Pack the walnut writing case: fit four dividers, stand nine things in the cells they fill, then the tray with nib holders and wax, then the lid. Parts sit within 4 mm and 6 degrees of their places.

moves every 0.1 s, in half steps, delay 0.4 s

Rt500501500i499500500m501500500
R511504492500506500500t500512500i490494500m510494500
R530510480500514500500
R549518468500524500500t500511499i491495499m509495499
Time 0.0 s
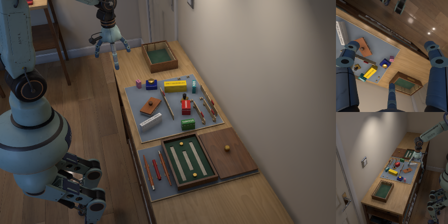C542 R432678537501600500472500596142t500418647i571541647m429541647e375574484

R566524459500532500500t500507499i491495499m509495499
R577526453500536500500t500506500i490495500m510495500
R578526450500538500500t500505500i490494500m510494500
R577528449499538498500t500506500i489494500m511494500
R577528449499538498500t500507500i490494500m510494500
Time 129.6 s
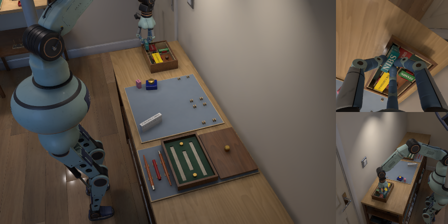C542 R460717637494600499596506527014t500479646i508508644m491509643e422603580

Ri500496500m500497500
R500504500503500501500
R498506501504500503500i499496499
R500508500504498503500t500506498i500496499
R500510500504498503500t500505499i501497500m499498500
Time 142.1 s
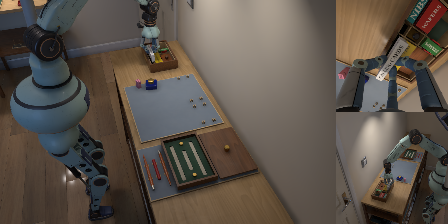C542 R468714608497600500596503529016t500481646i510509644m489509644e426590565

R500510500498500505500
R500520500i495493497m504494497
R500524500
R500516500
hold
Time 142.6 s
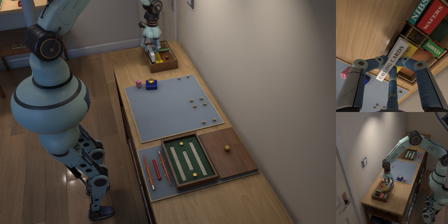C542 R468715608492600499595508529016t500481646i510509644m489509644e427592565

hold
R500504500502500499500
R501508497
R501514497503500501500t500509496i496493497m503494498
R500516500
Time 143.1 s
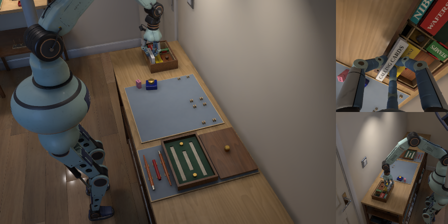C542 R468719608491600499595509529016t500480646i510509644m489509644e429595566

R500512500
hold
Ri497493497
hold
Rt500507497i498495498m503496498
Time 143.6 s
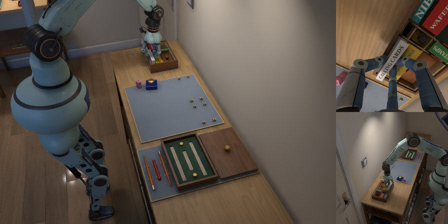C542 R468722608491600500595509529016t500480646i510509644m489509644e430596567

Rt500502499i499498499m501499499
Rt500499500i501501500m499501500
Rt500497500i503502500m497502500
Rt500496500i504502500m495502500
hold
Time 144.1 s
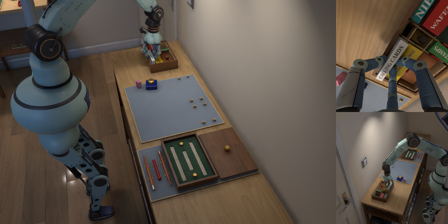C542 R468722608491600500595509529017t500480647i511509644m489509644e430596567

Ri505502501m496501501
Ri505501502m496501502
Ri505501502m495501502
Ri504500502
Ri503500501
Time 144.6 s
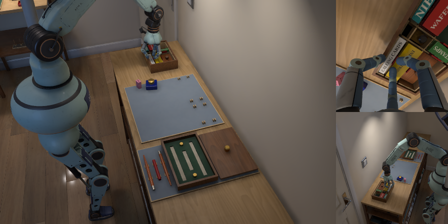C542 R468722608491600500595509529027t500475647i515512644m484511644e430596567

Rm498500501
hold
Rt500497500i503502500m497502501
R500496500
R500492500t500498500m498501500
R500488500
R500484500
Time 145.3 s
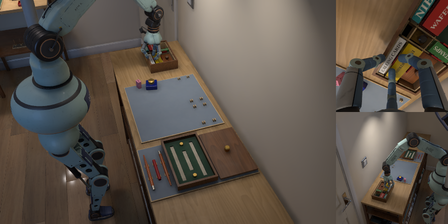C542 R468722608491600500595509529034t500475647i521512647m478512647e430596567

R500488500
hold
hold
R501494479499506498500t500498500i502501500m498501500
R501490454498512496500
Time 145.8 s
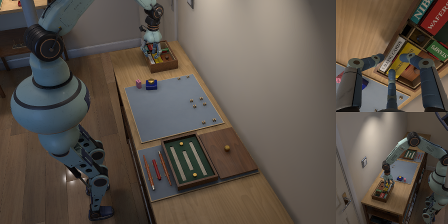C542 R468719608491600500595509529039t500472647i524514647m476514647e429595566

R500490430498518496500t500498500i502501500
R500496414498524496500m499501500
R500498405497528495500
R500500405497526495500
R500500405499526494500
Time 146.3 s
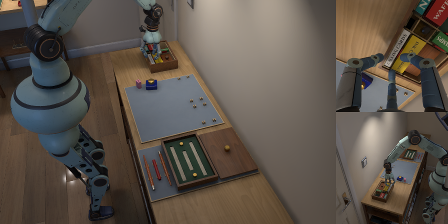C542 R468718601492600500597507523042t500471647i525515647m475514647e428592563

R501500407499526494500
R501502407497526495500
R500506414498524496500
R501514436498518496500
R501520459498512496500
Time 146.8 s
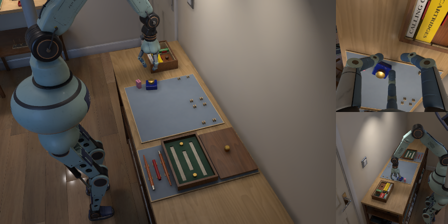C542 R468717575498600501600502498044t500470647i526515647m474515647e428583551

R501516479
hold
hold
hold
R500512500499502503500
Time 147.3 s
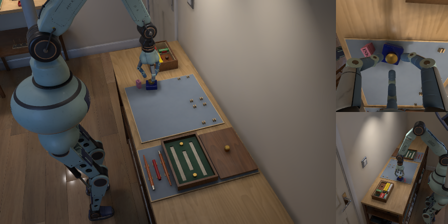C542 R469721558501600500598499481044t500470647i526515647m474515647e431581541

R500524500499504503500
R500530500
R500528500
R503516501
hold
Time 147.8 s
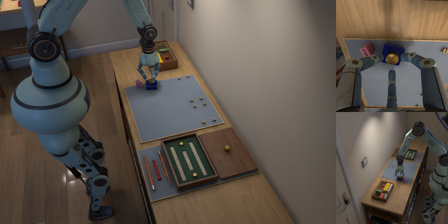C542 R469723557500600500598500480044t500470647i526515647m474515647e432582542

R500502500
hold
Rt500506500i495497500m505497500
Rt500503499i498499499m502498499
Rt500508497i490494496m510494496
Rt500515494i482489491m519489491
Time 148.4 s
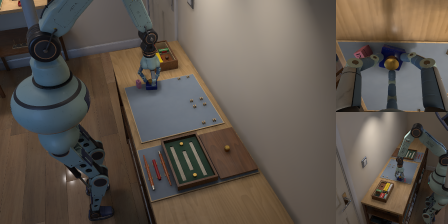C542 R469727558500600500598500480044t500470647i525515646m474515647e435585543

Rt500519492i477487488m523487488
Rm519489490
R500498500i481489490
hold
hold
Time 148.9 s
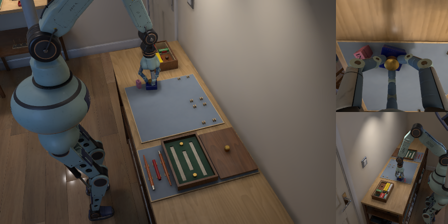C542 R469728558500600500598500480026t500478645i518510644m482510644e435586543

R500478500
R500456500
R499444498
R499442503
R502450526500498500500
R507464553500496500500
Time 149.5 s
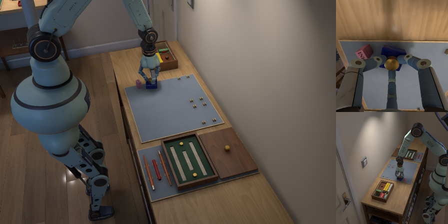C542 R469723558500600500598500480026t500478645i518510644m482510644e432582542

R510480580500494500500
R514492601499492503500
R513498608501492502500
R514500610502492499500
R513500612502490499500
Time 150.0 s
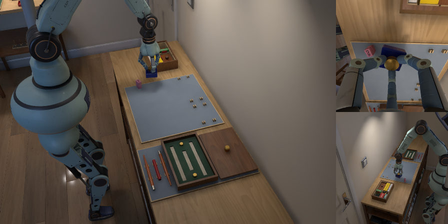C542 R470711568501600500598499482026t500478645i518510644m482510644e426577544

R513500612500490500500
R515500612500492500500
R513500608502492499500
R514500610502490499500
R515500612503490501500
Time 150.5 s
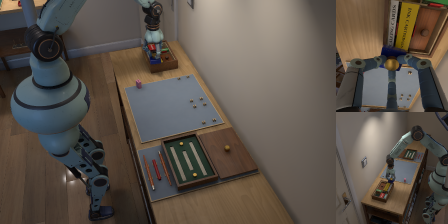C542 R473711595500600499600500490026t500478645i518510644m482510644e426584556

R514500610503492501500
R512502606502492499500
R509510588502494499500
R508516563502494499500
R506510533
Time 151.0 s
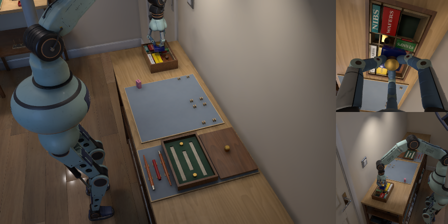C542 R478711629499600499600501499026t500478645i518510644m482510644e428603575

R501502511
hold
hold
R502506499502502499500
R502514499
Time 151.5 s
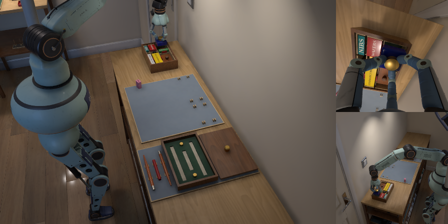C542 R479714643499600499600501503026t500478645i518510644m482510644e428617582

R500520500
R500522500499500498500
hold
hold
R500498500
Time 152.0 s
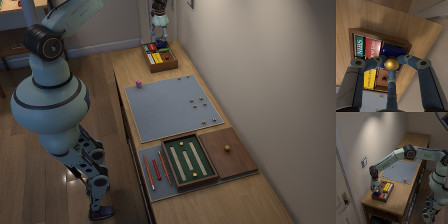C542 R479717643500600500600500502026t500478645i518510644m482510644e428618582

hold
R500500500
R500506500501498502500
R502516499499496503500
R503526501
R500530500
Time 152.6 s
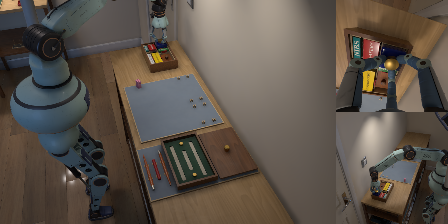C542 R479719643501600500600499502026t500478645i518510644m482510644e428619583

R500520500
hold
hold
hold
Rt500508497i491494496m509494496
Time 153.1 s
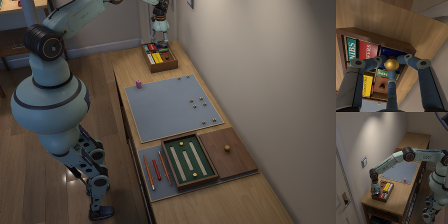C542 R480725643499600499600501504026t500478645i518510644m482510644e430623584

Rt500501500i499500500m501500500
Rt500498500i502501500m498501500
Rt500497500i502501500m498502500
hold
R500500500i502501500m498501500
Rt500498501i503502501m497501501
Rt500497501i504502501m496502501
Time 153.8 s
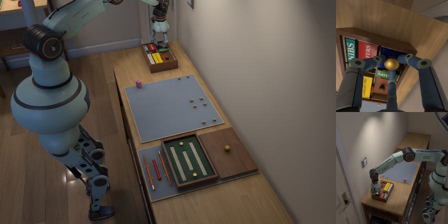C542 R480725643499600499600501504030t500476645i520511645m480512645e430623584

Rt500497501i504502501
Rm497502501
hold
Rt500499500
Rm497502501
R500498500t500497500i503502500m494503501
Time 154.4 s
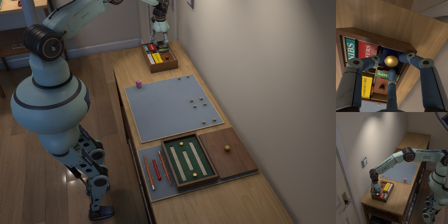C542 R480724643499600500600501504040t500472646i525514646m477514646e430623584

R500494500i503502501m493504502
R500486500m493504501
R500480500m494503501
R500482500m499501500
R500490500m502499500
Rm503498500
hold
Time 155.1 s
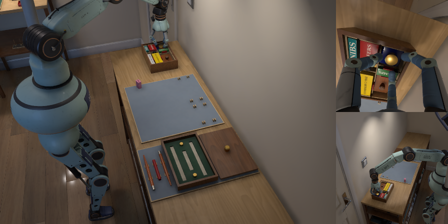C542 R480722643499600500600501504049t500469646i527516647m471517647e429622584

hold
R494488480500506500500t500504500i495497500m505497500
R487480457500514500500
R477482431500522500500t500504501i495497500m505497500
R472492411500528500500t500502499i496498498m505497498
